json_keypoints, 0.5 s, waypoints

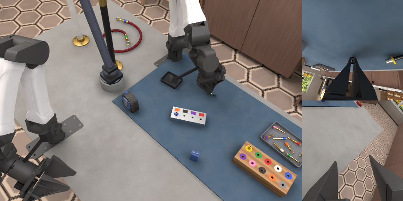R 282 -345 105, 79 39 -48, 61 -46 65, 75. L 301 246 18, 55 26 -80, -52 85 -8, 8. Camera 616 -337 811, -44 39 -81, 66 75 0
{"right": {"points": [186.8, -391.6, 162.4, 252.6, -323.6, 74.6, 310.7, -366.9, 136.0]}, "left": {"points": [235.5, 214.6, 113.8, 293.7, 257.9, 17.2, 308.1, 234.5, 19.4]}}

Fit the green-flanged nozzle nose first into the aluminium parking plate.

{"left": {"points": [262.2, 216.8, 163.8, 312.1, 239.6, 56.5, 326.2, 222.4, 61.8]}}
